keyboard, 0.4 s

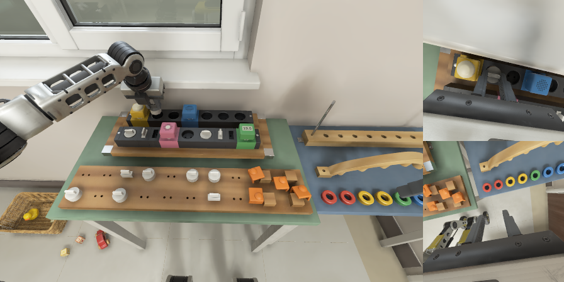R 398 334 141, 1 98 17, 100 0 -3, 40. L -197 409 482, 0 94 34, 100 0 -2, 25. Base. Head 2 52. Camera 540, 0 78 62, 100 0 0

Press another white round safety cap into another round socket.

L> f16 l1 x25
